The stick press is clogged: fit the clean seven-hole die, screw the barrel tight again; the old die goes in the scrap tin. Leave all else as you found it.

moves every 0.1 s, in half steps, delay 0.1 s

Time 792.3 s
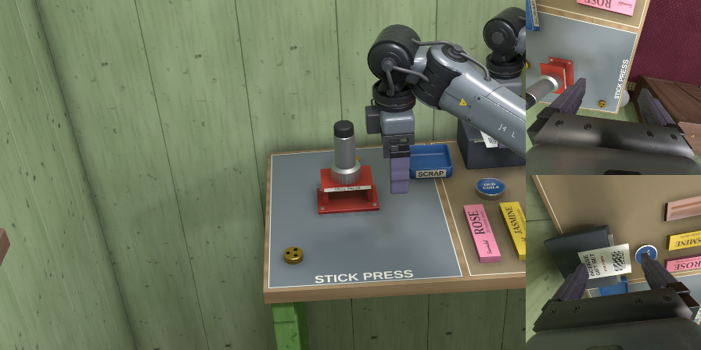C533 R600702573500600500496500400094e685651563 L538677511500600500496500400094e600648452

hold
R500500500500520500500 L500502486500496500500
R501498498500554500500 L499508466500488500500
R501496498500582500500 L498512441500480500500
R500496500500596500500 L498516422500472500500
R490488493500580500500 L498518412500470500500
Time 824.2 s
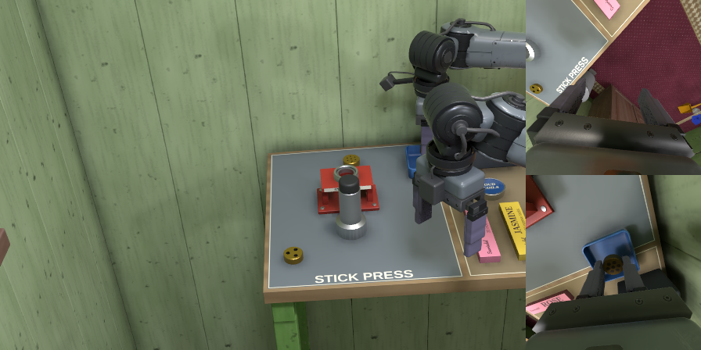C533 R567713580500600500528500596034e646660562 L553687481500600500554500416094e628657442

hold
R497526498
R492550497
R496542499
R498520499499500502510
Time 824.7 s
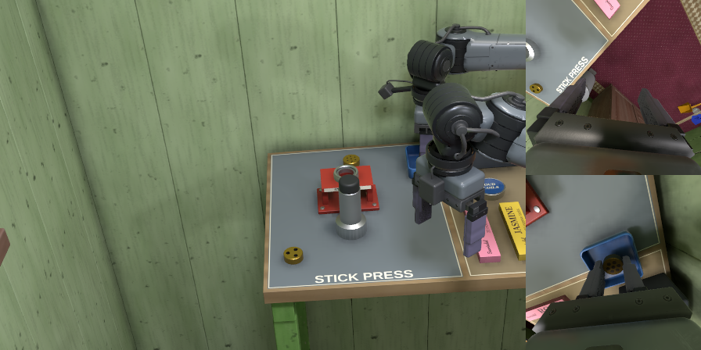C533 R566719580501600500528499596034e646660569 L553687480500600500554500416094e628657442

hold
hold
hold
R499502502
R499500502
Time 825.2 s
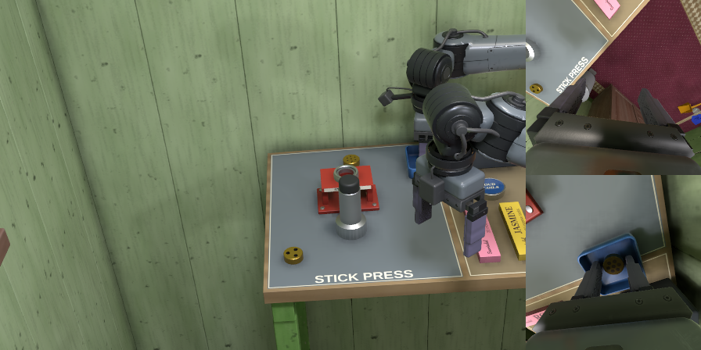C533 R566721580500600500528500596044e647661573 L553687480500600500554500416094e628657442

hold
hold
R500500500
R500496500
R500474500500504500500
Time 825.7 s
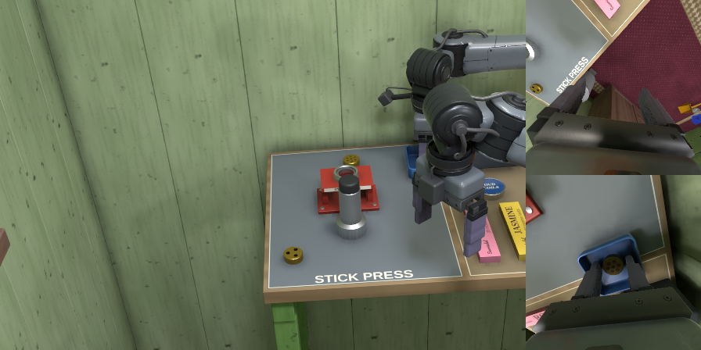C533 R566721580500600500528500596044e647661573 L553687481500600500554500416094e628657442

R493452500500506500512
R465454506500510500500
R437468516501514498500
R415490523501512498500
R405510521500510500500
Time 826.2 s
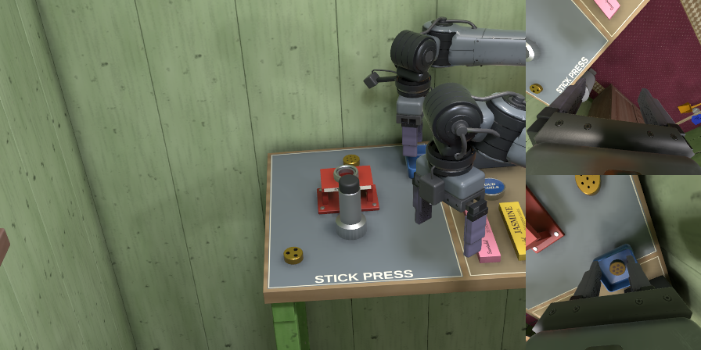C533 R556712582500600500536500593054e639659566 L553687480500600500554500416094e628657442

R402518522499512502500
R405518524499512502500
R416518522500510500500
R431516517502508501500
R460510510
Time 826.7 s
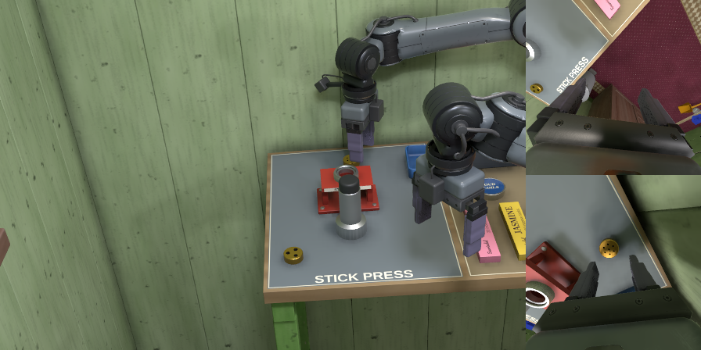C533 R531716588501600500545500589056e616647585 L553687481500600500554500416094e628657442

R484504506
hold
hold
hold
Re507506493
Re512512486
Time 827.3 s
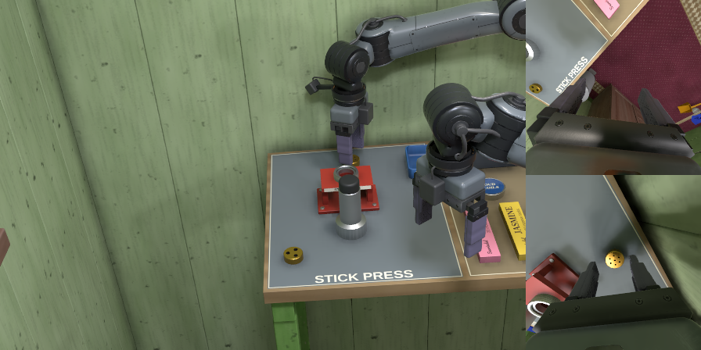C533 R528717589500600500546500589056e611643587 L553687480500600500554500416094e628657442

R501502498e514514483
Re514514483
R500500500500502500500
hold
hold
